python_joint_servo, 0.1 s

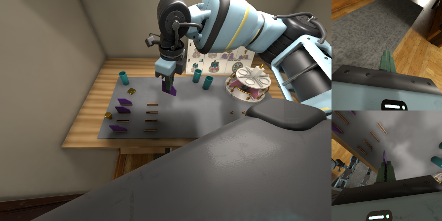R joints 121 42 -81 113 -84 99 34, 461 -175 992, 1 1 -100, 60 -80 0, 3. L joints 30 18 -114 38 -85 45 -156, -161 268 388, -82 0 -57, 1 100 0, 0. Torso joints 398. Base. Head -25 56. Camera 182 -30 1290, 51 -24 -83, -42 -91 0
right.servo_j([2.106, 0.735, -1.418, 1.964, -1.470, 1.720, 0.592])
right.gripper.move(0.003)
left.servo_j([0.516, 0.319, -1.981, 0.666, -1.478, 0.786, -2.718])
left.gripper.move(0.000)
torso.move(0.398)
base.move(0.000, 0.000, 0.000)
head.move(-0.437, 0.977)

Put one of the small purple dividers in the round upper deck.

right.servo_j([2.124, 0.931, -1.394, 2.030, -1.427, 1.752, 0.617])
right.gripper.move(0.000)
left.servo_j([0.520, 0.323, -1.987, 0.677, -1.479, 0.783, -2.710])
